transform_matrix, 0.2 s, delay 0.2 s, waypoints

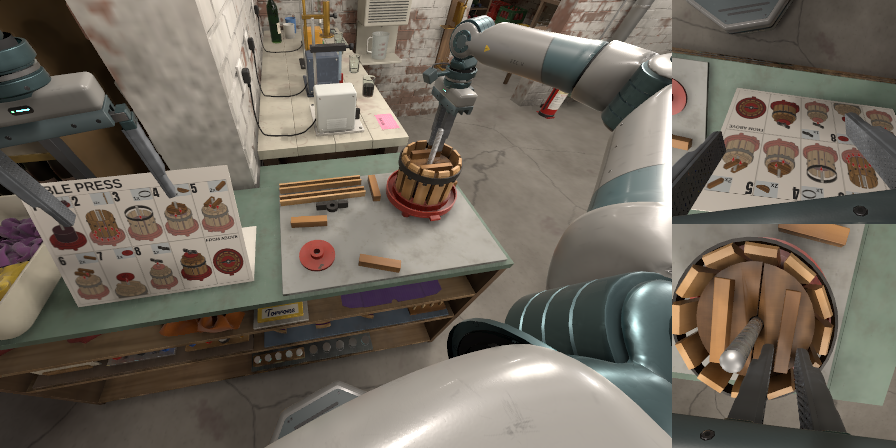R 590 -590 192, 0 0 -100, 96 -28 0, 23. L 520 142 334, 0 0 -100, 0 100 0, 128. Base. Camera 125 -36 609, 58 -28 -76, -44 -90 0
right matrix: 0.276 0.961 0.002 0.590 0.961 -0.276 0.001 -0.590 0.001 0.002 -1.000 0.192; gripper: 0.023
left matrix: -1.000 0.000 -0.002 0.520 0.000 1.000 0.002 0.142 0.002 0.002 -1.000 0.334; gripper: 0.128
base: 0.000 0.000 0.000

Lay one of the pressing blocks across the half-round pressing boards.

right matrix: 0.284 0.959 0.000 0.602 0.959 -0.284 0.000 -0.586 0.000 0.000 -1.000 0.248
left matrix: -1.000 0.000 -0.001 0.520 0.000 1.000 0.001 0.143 0.001 0.001 -1.000 0.334
